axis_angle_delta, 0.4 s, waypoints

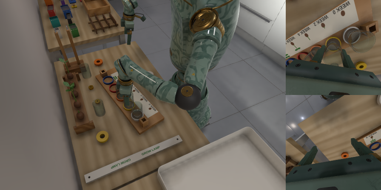R 402 -143 141, 14 2 -99, -8 100 1, 110. L 430 305 85, 0 0 -100, 21 98 0, 51. Base. Camera 422 918 821, -7 -65 -76, -99 12 -1

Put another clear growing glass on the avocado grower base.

right position: 0.0 0.0 -0.1; rotation: -0.66 -0.75 0.03 0.5
left position: 0.0 0.0 -0.8; gripper: 4.1
base: 0.0 0.0 0.0
